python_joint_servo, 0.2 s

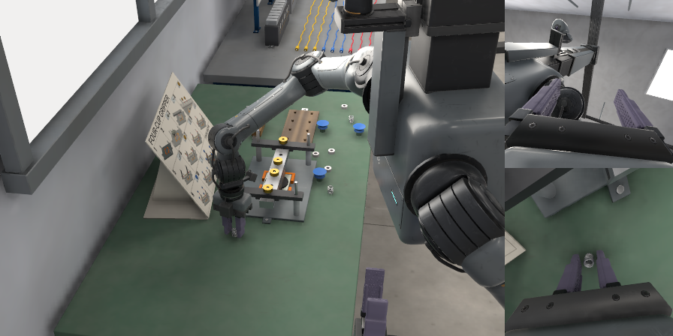R joints 34 65 -63 91 -65 -21 46, 380 -428 20, 0 0 -100, -87 50 0, 28. L joints -42 8 16 133 6 95 24, 176 293 479, -10 -30 95, 20 93 32, 94. Torso joints 568. Base. Camera 378 992 1191, -3 -83 -56, -100 7 -4
right.servo_j([0.593, 1.127, -1.096, 1.590, -1.126, -0.373, 0.802])
right.gripper.move(0.028)
left.servo_j([-0.735, 0.142, 0.277, 2.318, 0.113, 1.656, 0.423])
left.gripper.move(0.094)
torso.move(0.568)
base.move(0.000, 0.000, 0.000)

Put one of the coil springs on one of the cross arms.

right.gripper.move(0.000)
